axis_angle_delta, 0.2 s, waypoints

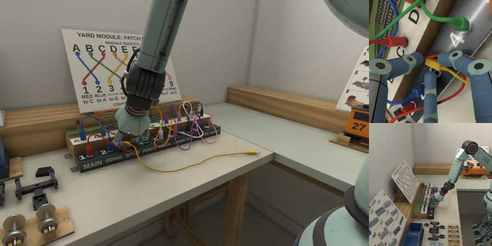R 553 129 57, 61 -3 -79, -79 4 -62, 24, tips 0 -20 147, 17 10 146, -17 10 146. Base. Camera -39 349 326, 76 -56 -33, -58 -81 4

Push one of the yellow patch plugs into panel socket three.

position: 0.0 0.4 -0.4; rotation: 0.15 -0.87 0.47 0.1; thumb: 0.0 0.0 0.0; index: 0.0 0.0 0.0; middle: 0.0 0.0 0.0
base: 0.0 0.0 0.0
